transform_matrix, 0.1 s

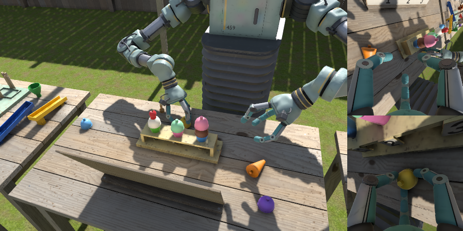R 423 -145 25, 29 44 -85, -47 -71 -53, 41, tips 0 -25 146, 28 13 147, -27 13 147. L 520 127 160, 17 -69 -70, 17 -68 71, 63, tips 0 39 146, 34 -20 147, -34 -20 147. Base. Camera 1128 149 732, -68 -33 -66, -37 93 -8
right matrix: 0.833 -0.469 0.294 0.423 -0.553 -0.706 0.443 -0.145 0.000 -0.532 -0.847 0.025; gripper: 0.041; thumb: 0.000 -0.025 0.146; index: 0.028 0.013 0.147; middle: -0.027 0.013 0.147
left matrix: 0.970 0.168 0.174 0.520 0.242 -0.679 -0.693 0.127 0.002 0.715 -0.700 0.160; gripper: 0.063; thumb: 0.000 0.039 0.146; index: 0.034 -0.020 0.147; middle: -0.034 -0.020 0.147
base: 0.000 0.000 0.000

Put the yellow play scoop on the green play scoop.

right matrix: 0.803 -0.505 0.316 0.431 -0.596 -0.680 0.427 -0.144 -0.001 -0.531 -0.847 0.069; gripper: 0.026; thumb: 0.000 -0.017 0.143; index: 0.012 0.007 0.142; middle: -0.011 0.008 0.142
left matrix: 0.970 0.168 0.174 0.520 0.242 -0.680 -0.692 0.127 0.003 0.714 -0.700 0.160; gripper: 0.062; middle: -0.035 -0.019 0.147
